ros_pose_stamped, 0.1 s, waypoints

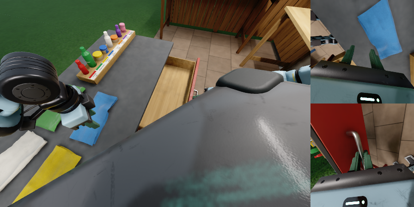R 347 -448 703, 59 50 -64, -49 -41 -77, 12. L 402 86 934, 0 -1 -100, 100 -1 0, 45. Base. Head -31 61. Camera 175 -34 1285, 42 -25 -87, -52 -85 0
right_pose: {position: {x: 0.3471, y: -0.4484, z: 0.7034}, orientation: {x: -0.820, y: 0.381, z: -0.179, w: 0.387}}
right_gripper: {position: 0.0118}
left_pose: {position: {x: 0.4022, y: 0.0865, z: 0.9337}, orientation: {x: 0.711, y: 0.703, z: -0.002, w: 0.004}}
left_gripper: {position: 0.0453}
base: {forward: 0.0000, left: 0.0000, turn_left: 0.000}
head: {pan: -0.546, tilt: 1.061}

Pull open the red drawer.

right_pose: {position: {x: 0.3311, y: -0.4586, z: 0.7045}, orientation: {x: -0.817, y: 0.388, z: -0.173, w: 0.389}}
right_gripper: {position: 0.0003}
left_pose: {position: {x: 0.4013, y: 0.0860, z: 0.9345}, orientation: {x: 0.710, y: 0.704, z: 0.003, w: 0.011}}
base: {forward: 0.0000, left: 0.0001, turn_left: 0.001}
